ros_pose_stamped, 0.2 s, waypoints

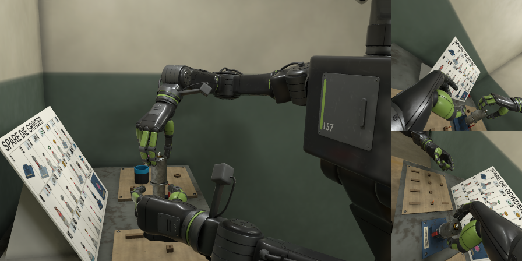R 435 -267 154, -2 -1 -100, 76 65 -2, 50, tips 15 14 124, 24 79 125, 7 80 126, -10 41 66, -22 39 59. L 498 -25 162, -18 -98 0, -98 18 0, 25, tips 15 -19 124, 15 -74 125, 7 -43 74, -10 -40 66, -21 -39 59. Base. Camera 651 616 415, -33 -92 -20, -94 33 2
right_pose: {position: {x: 0.4348, y: -0.2666, z: 0.1545}, orientation: {x: -0.419, y: -0.908, z: 0.007, w: 0.005}}
right_gripper: {position: 0.0500}
right_thumb: {thumb_x: 0.0151, thumb_y: 0.0144, thumb_z: 0.1243}
right_index: {index_x: 0.0236, index_y: 0.0792, index_z: 0.1254}
right_middle: {middle_x: 0.0067, middle_y: 0.0797, middle_z: 0.1257}
right_ring: {ring_x: -0.0100, ring_y: 0.0407, ring_z: 0.0659}
right_little: {little_x: -0.0217, little_y: 0.0395, little_z: 0.0592}
left_pose: {position: {x: 0.4984, y: -0.0255, z: 0.1622}, orientation: {x: 0.451, y: -0.543, z: 0.452, w: 0.545}}
left_gripper: {position: 0.0246}
left_thumb: {thumb_x: 0.0150, thumb_y: -0.0192, thumb_z: 0.1243}
left_index: {index_x: 0.0148, index_y: -0.0744, index_z: 0.1254}
left_middle: {middle_x: 0.0066, middle_y: -0.0432, middle_z: 0.0739}
left_ring: {ring_x: -0.0099, ring_y: -0.0399, ring_z: 0.0659}
left_little: {little_x: -0.0212, little_y: -0.0394, little_z: 0.0591}
base: {forward: 0.0000, left: 0.0000, turn_left: 0.000}

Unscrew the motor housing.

right_pose: {position: {x: 0.4343, y: -0.2663, z: 0.1552}, orientation: {x: -0.585, y: -0.811, z: 0.007, w: 0.003}}
right_gripper: {position: 0.0502}
right_thumb: {thumb_x: 0.0151, thumb_y: 0.0146, thumb_z: 0.1243}
right_index: {index_x: 0.0236, index_y: 0.0794, index_z: 0.1255}
right_middle: {middle_x: 0.0067, middle_y: 0.0796, middle_z: 0.1257}
right_ring: {ring_x: -0.0100, ring_y: 0.0407, ring_z: 0.0661}
right_little: {little_x: -0.0215, little_y: 0.0395, little_z: 0.0593}
left_pose: {position: {x: 0.4983, y: -0.0257, z: 0.1624}, orientation: {x: 0.452, y: -0.543, z: 0.452, w: 0.545}}
left_gripper: {position: 0.0244}
left_thumb: {thumb_x: 0.0149, thumb_y: -0.0185, thumb_z: 0.1243}
left_index: {index_x: 0.0149, index_y: -0.0750, index_z: 0.1256}
left_middle: {middle_x: 0.0066, middle_y: -0.0432, middle_z: 0.0740}
left_ring: {ring_x: -0.0099, ring_y: -0.0398, ring_z: 0.0659}
left_little: {little_x: -0.0209, little_y: -0.0395, little_z: 0.0591}
